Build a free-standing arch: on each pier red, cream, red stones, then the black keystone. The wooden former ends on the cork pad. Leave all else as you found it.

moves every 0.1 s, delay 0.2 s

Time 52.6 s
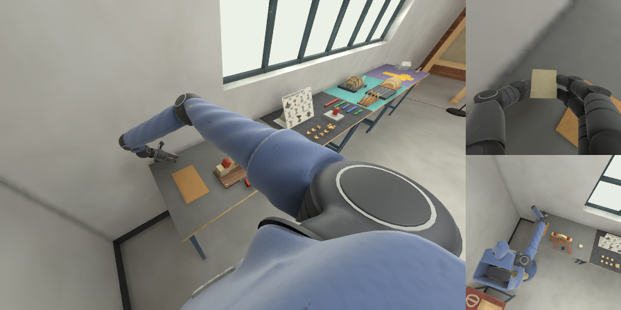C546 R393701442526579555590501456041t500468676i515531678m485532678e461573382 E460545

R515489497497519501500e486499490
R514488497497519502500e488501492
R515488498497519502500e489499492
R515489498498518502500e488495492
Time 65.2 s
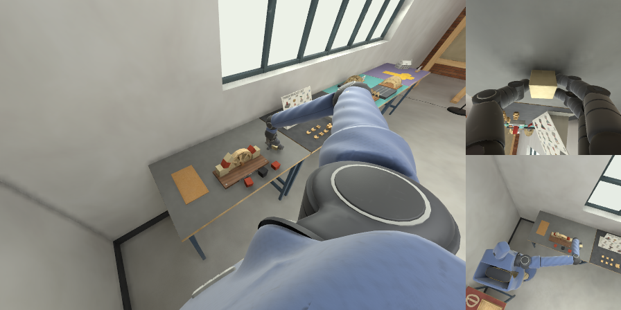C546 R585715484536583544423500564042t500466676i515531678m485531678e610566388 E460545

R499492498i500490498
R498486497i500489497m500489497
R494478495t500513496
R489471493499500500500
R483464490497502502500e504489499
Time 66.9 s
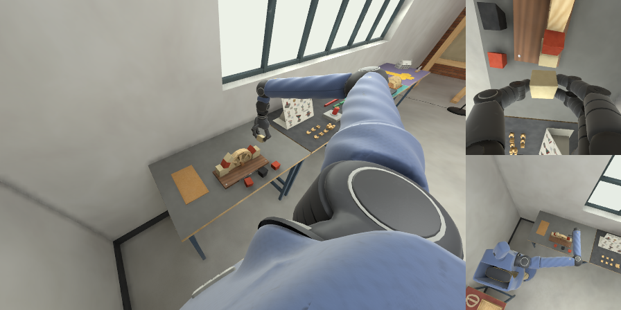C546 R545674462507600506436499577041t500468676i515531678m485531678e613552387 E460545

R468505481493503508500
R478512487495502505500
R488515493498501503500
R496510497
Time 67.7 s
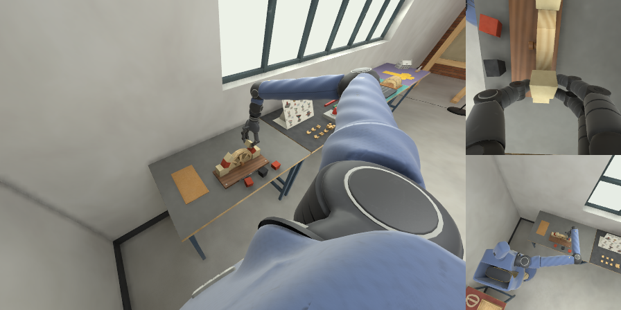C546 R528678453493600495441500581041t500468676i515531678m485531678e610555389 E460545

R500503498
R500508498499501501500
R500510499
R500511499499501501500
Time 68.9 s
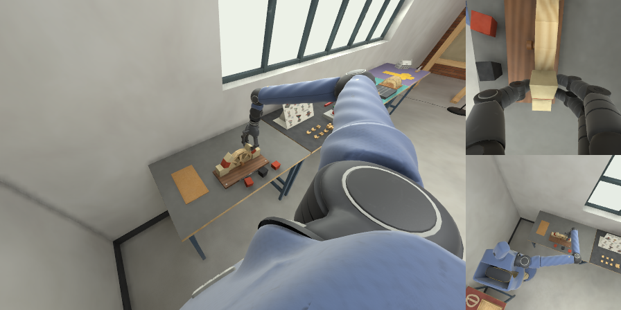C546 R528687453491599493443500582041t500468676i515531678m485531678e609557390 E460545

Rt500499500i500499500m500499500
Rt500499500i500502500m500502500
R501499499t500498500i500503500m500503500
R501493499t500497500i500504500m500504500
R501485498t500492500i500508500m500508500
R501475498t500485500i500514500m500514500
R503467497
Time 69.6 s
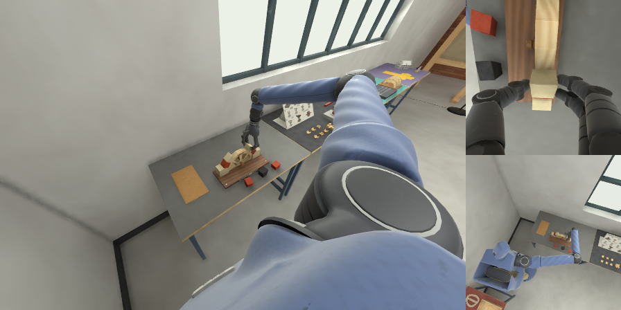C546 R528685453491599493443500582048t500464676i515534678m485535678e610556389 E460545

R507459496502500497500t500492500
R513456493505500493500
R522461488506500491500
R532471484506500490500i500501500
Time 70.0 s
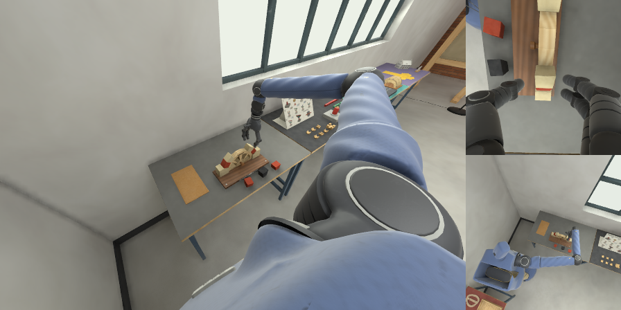C546 R531670453494600496443500582074t500451676i515547678m485547678e615553386 E460545

R537490481506500490500e521497485
R539507479506500490500
R538520479506500489500
R535527480506500489500
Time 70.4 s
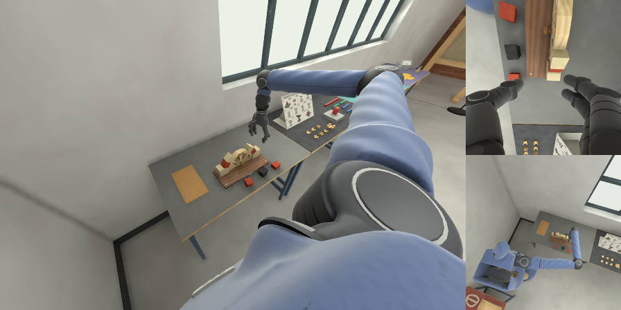C546 R545662446508600506443499582074t500451676i515548678m485548678e625552379 E460545

R532531481507500490500
R529533482507500490500
R527536483507500490500
R524537484507499491500
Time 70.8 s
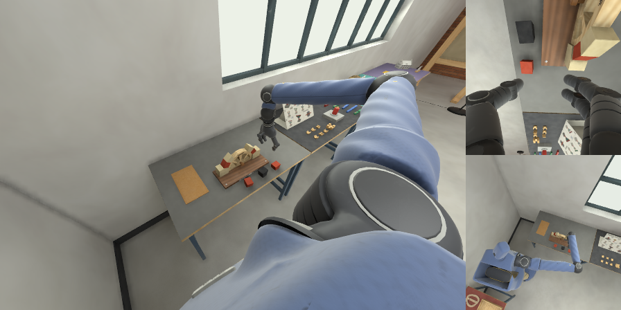C546 R561675439523596516443500582075t500451676i515548678m485548678e629555375 E460545

R521536486506500492500
R517533489504500494500e492505507
R510527492503500497500
R505519495
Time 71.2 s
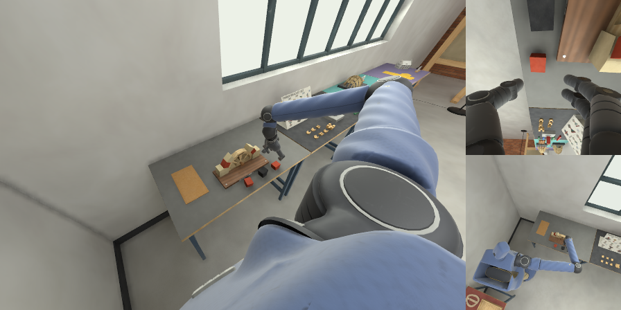C546 R572692433535590525442500582075t500451676i515548678m485548678e627558377 E460545

R503511496
R501504498
hold
hold
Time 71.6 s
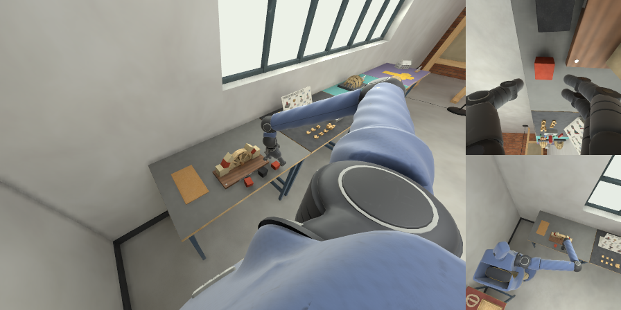C546 R574700431537589526442500582075t500451676i515548678m485548678e626559378 E460545

hold
R500506500500499499500t500505500i500495500m500495500
R501514500
R501518500500499500500t500505500i500495500m500495500
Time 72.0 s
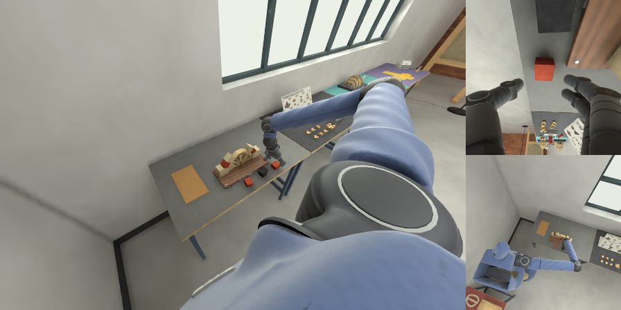C546 R574701432537589526442500581074t500451676i515547678m485547678e625560379 E460545

R501519501500499500500t500505500i500495500m500495500
R502518500500499500500t500505500i500495500m500495500
R502516500t500505500i500495500m500495500
R502512500t500505500i500495500m500495500
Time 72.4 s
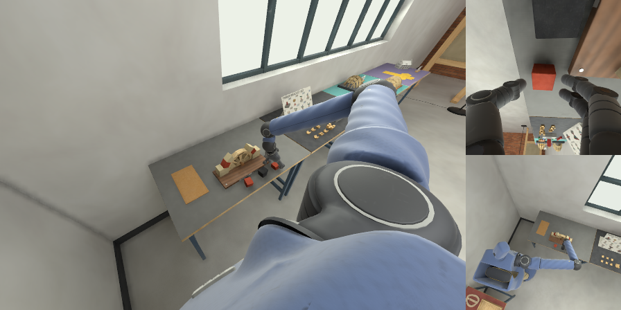C546 R575710433537589527441501581061t500458676i515541678m485541678e622562381 E460545

R501507499t500505500i500495500m500495500
Rt500505500i500495500m500495500
R500499498t500505500i500495500m500495500
Rt500505500i500495500m500495500
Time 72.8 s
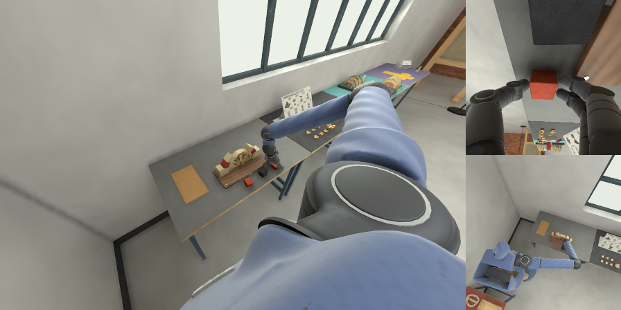C546 R576715433537589527441500580049t500464677i515536678m485536678e620564382 E460545

Rt500505500i500495500m500495500
R500498499t500501500i500499500m500499500
Rt500505499i500496499m500497499
Rt500510497i500492498m500493498
Rt500514495i500489497m500489497
R500497499
R499492499t500514496i500489497m500489497
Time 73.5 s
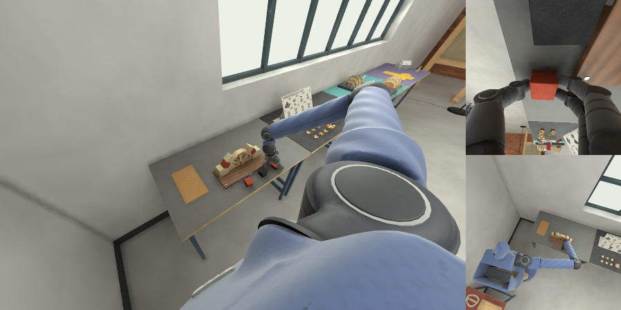C546 R576715433537589527441500580042t500468676i515532678m485532678e620564382 E460545

R498485498
R496476498
R492467499
R485459501499500502500e504488497
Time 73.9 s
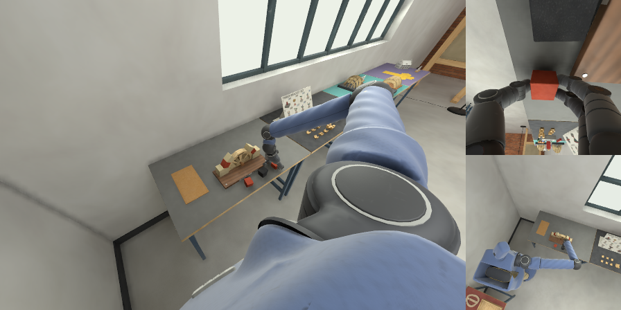C546 R575711433537589527441500580041t500468676i515532678m485532678e623562380 E460545

R479454502497500503500e503488498
R473453504496500504500e501490500
R469456504496501505500
R466458506496501505500
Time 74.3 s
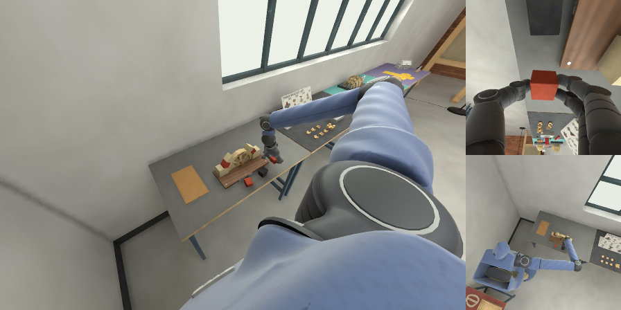C546 R568693434533591525440500580041t500468676i515532678m485532678e625557379 E460545

R463461506495501505500
R461464506495500505500
R459466506496500505500
R457469507496501506500
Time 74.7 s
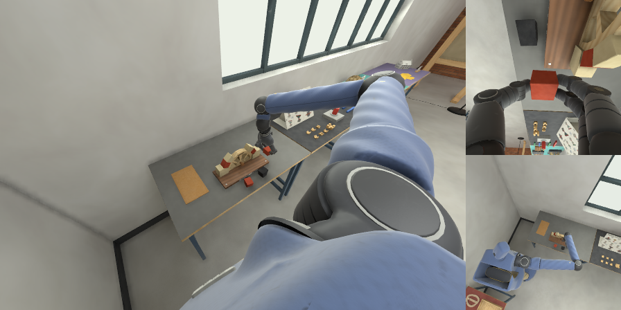C546 R552676437525595518441500581041t500468676i515532678m485532678e621554382 E460545

R455473507496501506500
R453480508496500505500
R452488509496500505500
R459503509497500505500
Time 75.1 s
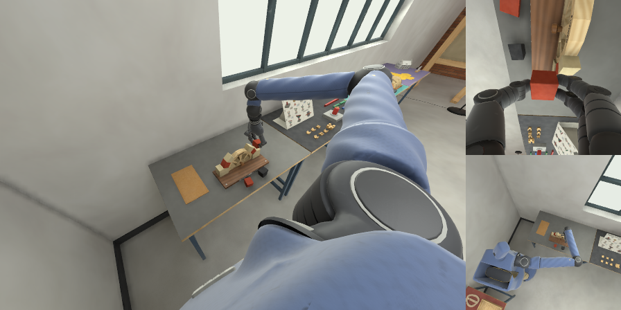C546 R533664440517598512442500581041t500468676i515532678m485532678e611551389 E460545

R471517509498500505500
R486522505
R497520502500500501500
R501512500500500501500
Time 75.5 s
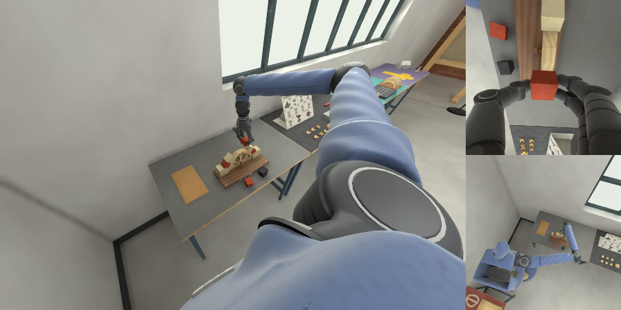C546 R518668445511599507442501581041t500468676i515532678m485532678e601553394 E460545

R501504499
R500500498
hold
hold
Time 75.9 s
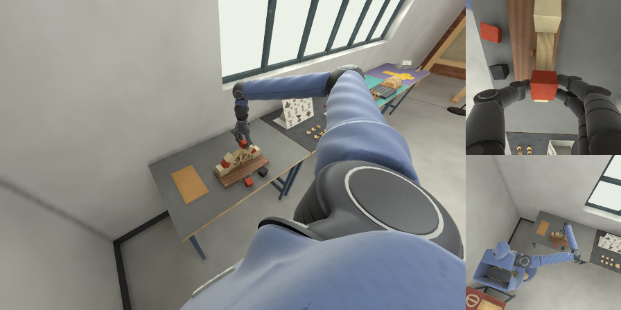C546 R517673445510599507442500581041t500468676i515532678m485532678e600555394 E460545

hold
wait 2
R501498498
hold
hold
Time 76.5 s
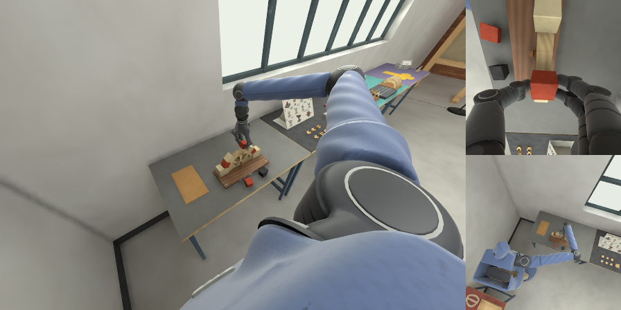C546 R517673445510599507442500581041t500468676i515532678m485532678e601555394 E460545

hold
R501502499
R502507500501500500500
R503510501
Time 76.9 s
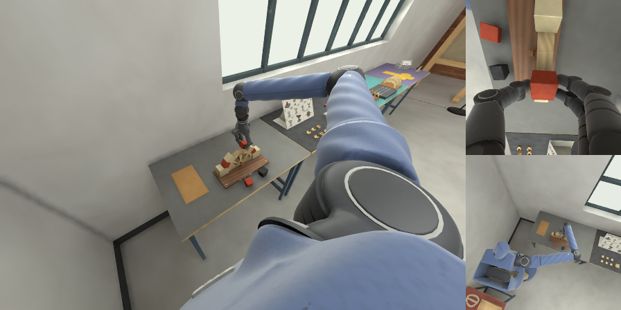C546 R518674446510599507442500581041t500468676i515532678m485532678e601555394 E460545

R503510501501500500500
R502509500
R502506499
R502503499
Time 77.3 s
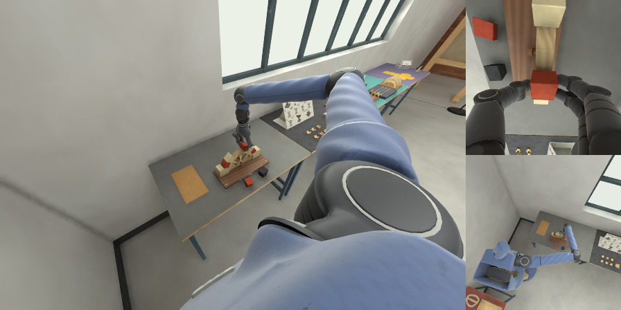C546 R519679446510599508442499581041t500468676i515532678m485532678e601557394 E460545

R501501499
R500500499
hold
hold
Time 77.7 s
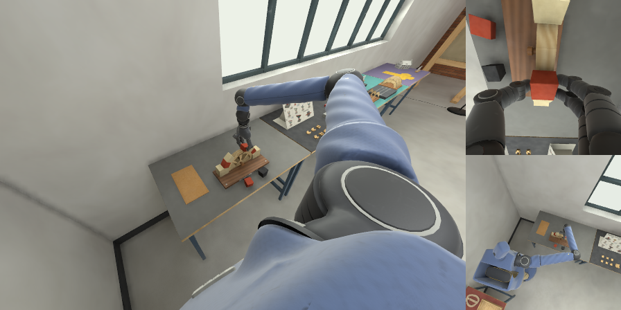C546 R519681447510599508442499581041t500468676i515532678m485532678e601557394 E460545

R500499499t500507499i500494499m500494499
Rt500501500i500499500m500499500
R500499499t500499500i500502500m500502500
R500498499t500498500i500503500m500503500
R500492498t500497500i500504500m500504500
R500484497t500492500i500508500m500508500
R499474495t500485500i500514500m500514500
R499466491501498499500m500512500e504486499
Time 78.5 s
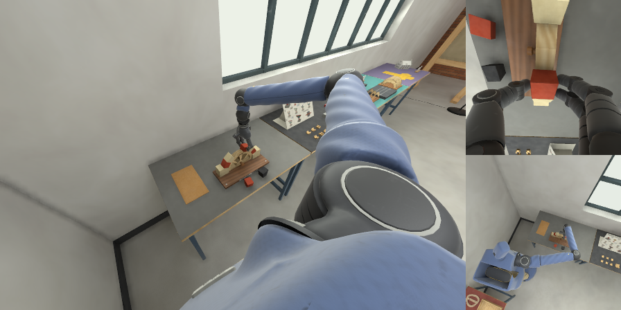C546 R519679447510599508442499581048t500465676i515535678m485535678e602557394 E460545

R499460485502492497500e505483497
R500458481502487496500e507486496
R502466479502486496500e509487495
R502474478503486496500e508485495
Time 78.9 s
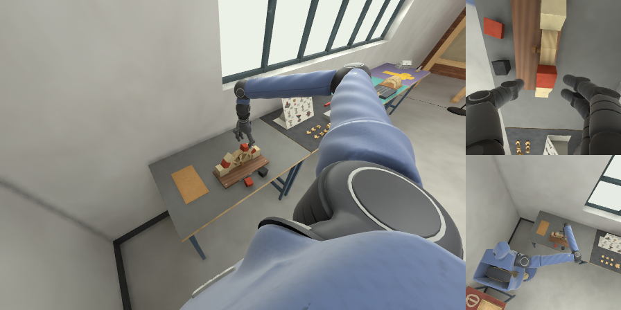C546 R519664442511599511435499576074t500451676i515548678m485547678e605550392 E460545

R502479476503486496500e508484495
R504482470503485496500e511486493
R505486464504483496500e514487491
R506494460505483497500e517494489
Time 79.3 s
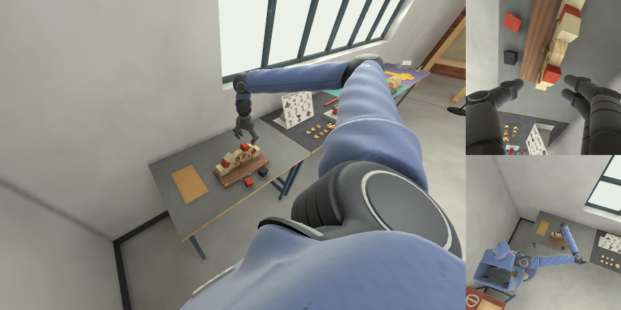C546 R520653433513597519420499560075t500451676i515548678m485548678e610543389 E460545

R506501460505483497500e516503490
R506509462505483497500e517509490
R505516464505483497500
R506522467505482498500
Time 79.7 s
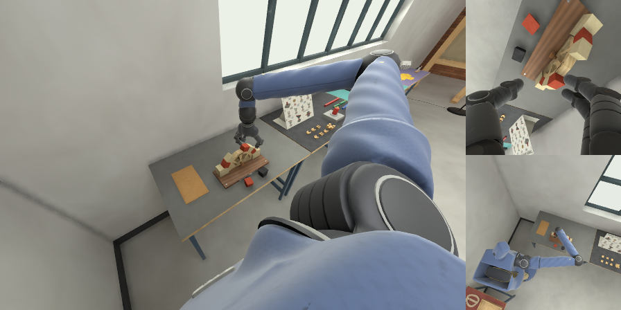C546 R523652417511595530407499536075t500451676i515548678m485548678e617543385 E460545

R505526471505482499500
R505530474505483499500
R504532478505483500500
R504534481505482501500
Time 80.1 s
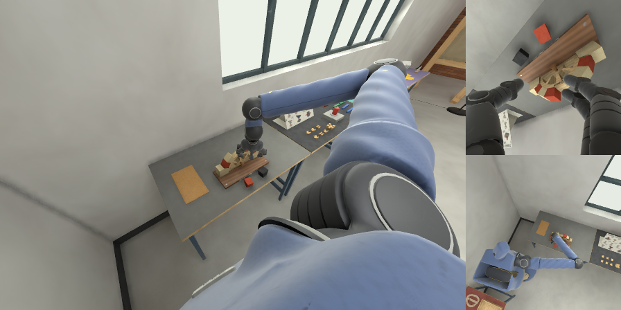C546 R525663404504592540400500510075t500451676i515548678m485548678e622549381 E460545

R504534484506482501500
R503531488506484502500
R503529491505486502500
R502530494504487502500
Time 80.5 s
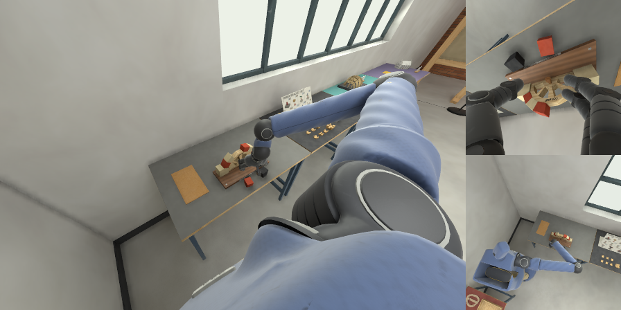C546 R526679397493588547401501483075t500451676i515548678m485548678e633556372 E460545

R502533495503487502500
R502530498503491502500
R501525499502495502500
R500517499
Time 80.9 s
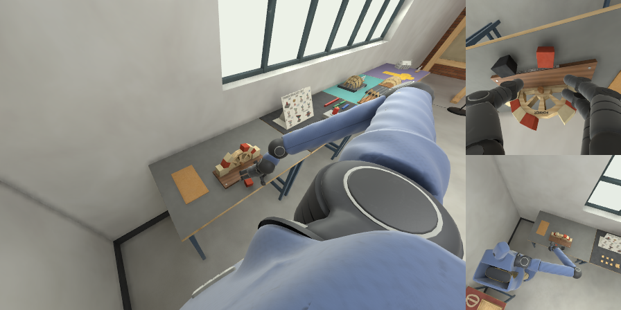C546 R527693394483585549406501465075t500451676i515548678m485548678e639559367 E460545

R499507500
R499501499
hold
R500499499
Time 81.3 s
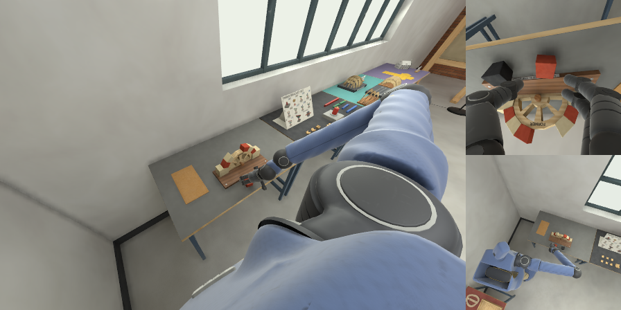C546 R527700394481585549407500463075t500451676i515548678m485548678e638560368 E460545

hold
hold
hold
hold
hold
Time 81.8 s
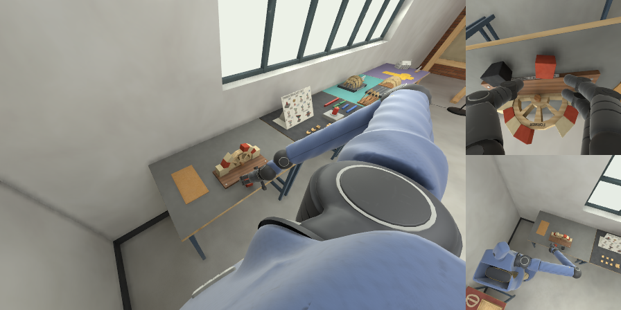C546 R527700394480585549407500463075t500451676i515548678m485548678e638560368 E460545

R499498499
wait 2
R498506499t500502500i500498500m500498500
R497514499t500505500i500495500m500495500e493508505
R497519500e493510507
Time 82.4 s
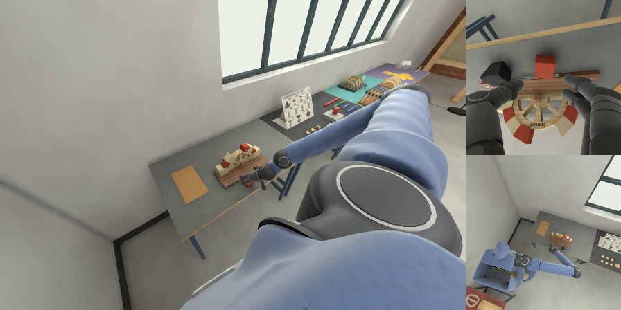C545 R526701395480585549407500463075t500451676i515548678m485548678e636561369 E460545

R498522501t500505500i500495500m500495500e491512507
R498521502t500505500i500495500m500495500
R498516501t500505500i500495500m500495500
R499511501t500505500i500495500m500495500
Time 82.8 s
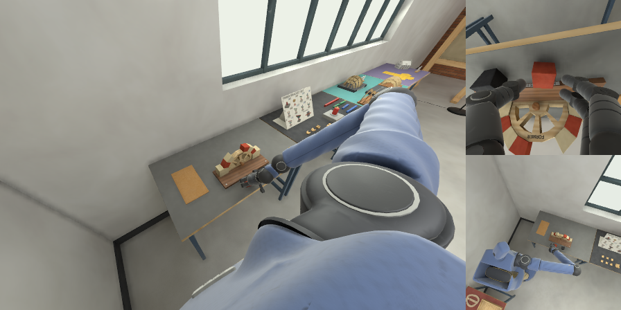C546 R525710395480585549407500463063t500457676i515542678m485542678e632565373 E460545

R499507500500499500500t500505500i500495500m500495500e500505500
R499503499t500505500i500495500m500495500
Rt500505500i500495500m500495500
Rt500505500i500495500m500495500
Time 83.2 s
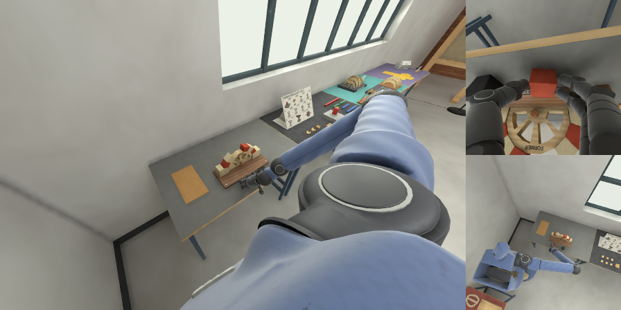C546 R525714396480585549407500462052t500463677i515537678m485537678e631568374 E460545

Rt500505500i500495500m500495500
Rt500499500i500495500m500495500
Rt500501500i500499500m500499500
Rt500506499i500496499m500497499
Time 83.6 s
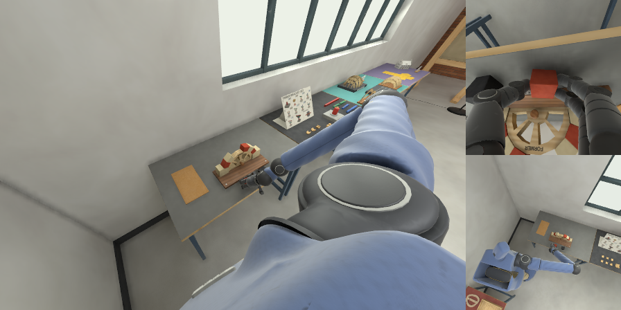C546 R525714396480585549407500462044t500466677i515532678m485532678e630568374 E460545

Rt500513497i500493498m500494498
R500498499t500516495i500490497m500490497
R500492500t500514496
R499485500t500514496i500489497m500489497
R498477502
R497469506500497500500
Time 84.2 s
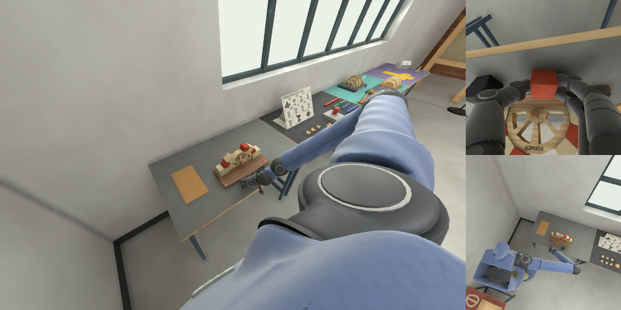C546 R525712396480585549407500462041t500468676i515531678m485532678e632566372 E460545

R496467509499491499500
R497470510497486499500
R496474510497483498500
R496477510497482498500
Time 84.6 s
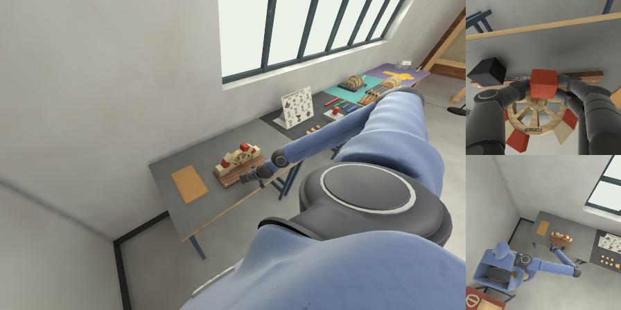C546 R523700400476585546411500453041t500468676i515531678m485532678e639560366 E460545

R495479511497482498500
R495480511498482498500
R496480511498483497500
R495479511498483497500
